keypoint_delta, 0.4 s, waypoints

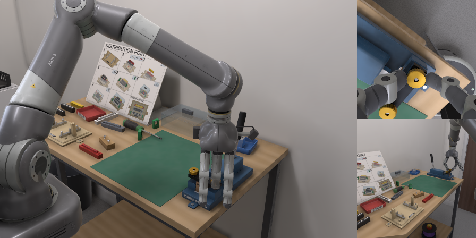R 104 552 806, 0 100 -1, -11 -1 -99, 24, tips 0 -25 175, 30 105 172, 0 22 178, -30 107 170. Camera 637, 0 42 91, 100 0 0

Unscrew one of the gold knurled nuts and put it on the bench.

R500496499520499499480500504t500498500i500501500m500502499r500501499
